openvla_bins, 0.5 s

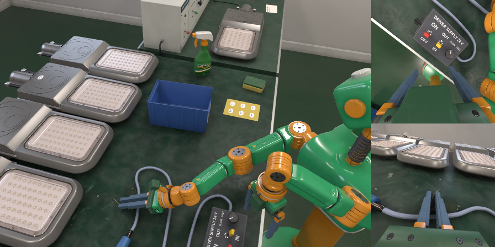R -199 256 970, -92 21 32, 9 -70 70, 10. L 194 258 809, -3 72 70, -49 -62 61, 80. Camera 878, 3 -72 -70

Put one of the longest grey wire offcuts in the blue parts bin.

129 130 129 128 128 127 1 129 128 128 128 128 128 255
